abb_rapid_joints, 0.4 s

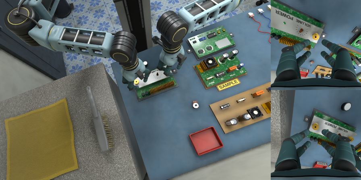R joints 90 29 -96 97 -93 80 128, 481 -64 88, 6 5 -100, -51 86 1, 29, tips 19 -23 131, 19 23 131, -19 22 131, -19 -22 131. L joints 78 30 -81 103 -105 96 -168, 459 82 89, 7 5 -100, -51 86 1, 28, tips 19 22 131, 19 -22 131, -19 -22 131, -19 22 131. Torso joints 711. Base. Camera 731 -40 660, -35 -7 -93, 19 97 -14
T_ROB_R: MoveAbsJ [90.3,29.3,-95.6,97.3,-93.0,80.4,127.7], vmax, fine, tool0;
T_ROB_R: g_MoveTo 29.1;
T_ROB_R: Set_thumb [18.7,-22.6,131.1];
T_ROB_R: Set_index [18.6,22.7,131.3];
T_ROB_R: Set_middle [-18.6,22.3,130.7];
T_ROB_R: Set_ring [-18.6,-22.2,130.6];
T_ROB_L: MoveAbsJ [77.8,30.0,-81.4,102.6,-104.7,96.1,-168.3], vmax, fine, tool0;
T_ROB_L: g_MoveTo 28.0;
T_ROB_L: Set_thumb [18.6,22.4,131.2];
T_ROB_L: Set_index [18.6,-21.8,130.7];
T_ROB_L: Set_middle [-18.6,-21.8,130.7];
T_ROB_L: Set_ring [-18.6,22.2,130.8];
Set_torso [711.3];
Set_base [0.0,0.0,0.0];

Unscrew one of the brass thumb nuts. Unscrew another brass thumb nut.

T_ROB_R: MoveAbsJ [89.6,29.3,-96.1,96.9,-93.9,79.7,127.5], vmax, fine, tool0;
T_ROB_R: g_MoveTo 29.2;
T_ROB_R: Set_thumb [18.8,-22.5,131.1];
T_ROB_R: Set_index [18.6,23.1,131.3];
T_ROB_R: Set_middle [-18.6,22.4,130.6];
T_ROB_R: Set_ring [-18.6,-22.3,130.6];
T_ROB_L: MoveAbsJ [77.1,29.8,-81.9,102.3,-105.6,95.1,-168.4], vmax, fine, tool0;
T_ROB_L: g_MoveTo 28.3;
T_ROB_L: Set_thumb [18.6,22.0,130.6];
T_ROB_L: Set_index [18.6,-22.2,130.8];
T_ROB_L: Set_middle [-18.6,-22.2,130.8];
T_ROB_L: Set_ring [-18.6,22.3,130.6];
Set_base [-0.1,-0.1,0.0];
